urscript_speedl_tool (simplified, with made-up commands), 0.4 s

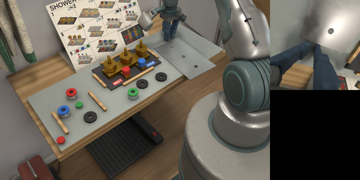R 129 741 1035, 0 100 0, -78 0 -62, 14. Camera 773, -3 73 68, 100 4 0

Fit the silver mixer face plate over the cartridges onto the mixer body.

speedl(in_tool([0.000, 0.000, -0.016, 0.00, 0.00, 0.00]), a=5)
rq_move(215)
